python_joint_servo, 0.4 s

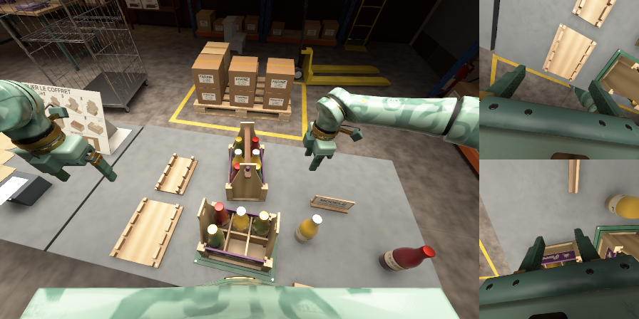R joints 88 41 -106 90 -119 86 -65, 485 -239 213, -1 -1 -100, -100 0 1, 52. L joints 101 80 -105 120 120 -101 71, 358 381 310, 0 0 -100, 0 -100 0, 110. Torso joints 463. Base. Head 0 52. Camera 106 0 694, 62 0 -78, 0 -100 0
right.servo_j([1.532, 0.716, -1.842, 1.567, -2.074, 1.497, -1.132])
right.gripper.move(0.052)
left.servo_j([1.767, 1.391, -1.827, 2.093, 2.088, -1.766, 1.246])
left.gripper.move(0.110)
torso.move(0.463)
base.move(0.000, 0.000, 0.000)
head.move(0.000, 0.900)

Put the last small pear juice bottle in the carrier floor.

right.servo_j([1.496, 0.733, -1.837, 1.534, -2.068, 1.450, -1.155])
left.servo_j([1.767, 1.390, -1.827, 2.094, 2.088, -1.767, 1.247])
